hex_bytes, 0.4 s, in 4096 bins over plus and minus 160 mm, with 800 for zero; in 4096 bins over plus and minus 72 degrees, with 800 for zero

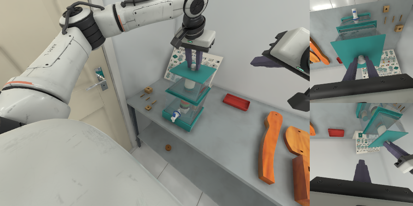R 326 144 349, 17 42 89, -87 -36 34, 0. L 182 225 499, 31 87 38, -77 -1 64, 30. Base. Head 41 43. Camera 578, 0 68 73, 100 0 0

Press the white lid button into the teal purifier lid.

800800800800800800FFF80F7EF818800800800FFF800800800800800
